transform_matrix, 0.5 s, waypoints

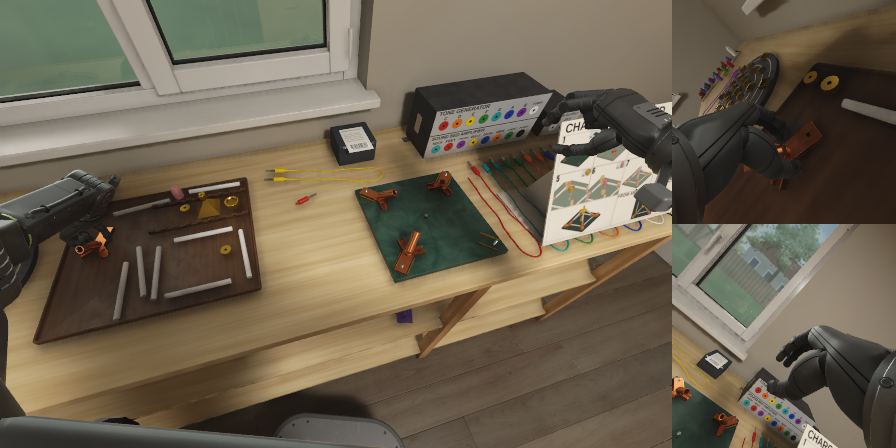R 511 -288 372, 58 27 -77, 69 32 64, 28, tips 13 19 105, 20 59 105, 5 60 105, -8 34 55, -18 33 50. L 502 627 26, 0 0 -100, 11 -99 0, 37, tips 12 -15 104, 20 -64 106, 5 -65 105, -8 -34 55, -18 -33 50. Base. Head 4 52. Camera 128 6 625, 61 4 -79, 7 -100 0
right matrix: -0.420 0.695 0.584 0.511 0.908 0.320 0.272 -0.288 0.002 0.644 -0.765 0.372; gripper: 0.028; thumb: 0.013 0.019 0.105; index: 0.020 0.059 0.105; middle: 0.005 0.060 0.105; ring: -0.008 0.034 0.055; little: -0.018 0.033 0.050
left matrix: 0.994 0.105 -0.002 0.502 0.105 -0.994 -0.002 0.627 -0.003 0.002 -1.000 0.026; gripper: 0.037; thumb: 0.012 -0.015 0.104; index: 0.020 -0.064 0.106; middle: 0.005 -0.065 0.105; ring: -0.008 -0.034 0.055; little: -0.018 -0.033 0.050
base: 0.000 0.000 0.000
head: 0.071 0.909

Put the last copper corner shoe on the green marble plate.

right matrix: -0.420 0.697 0.582 0.511 0.908 0.322 0.270 -0.288 0.000 0.641 -0.767 0.372; gripper: 0.027; ring: -0.008 0.034 0.054
left matrix: 0.993 0.114 0.000 0.502 0.114 -0.993 -0.001 0.627 0.000 0.001 -1.000 0.018; gripper: 0.022; thumb: 0.013 -0.023 0.104; index: 0.020 -0.057 0.105; middle: 0.005 -0.055 0.105
head: 0.057 0.904
